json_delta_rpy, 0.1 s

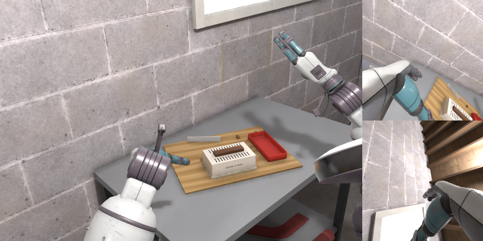R 736 -373 1310, 93 -25 25, 1 72 70, 119, tips 21 -14 152, 30 130 154, 6 130 155. L 728 147 1077, 32 -78 -54, -86 -47 18, 119, tips 21 14 152, 30 -130 154, 6 -130 154. Camera -62 527 1645, 78 -44 -45, -52 -85 -7

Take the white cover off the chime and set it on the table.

{"right": {"position": {"x": 7.8, "y": -0.4, "z": -6.0}, "rotation": {"roll": 3.4, "pitch": 2.1, "yaw": 0.5}}}
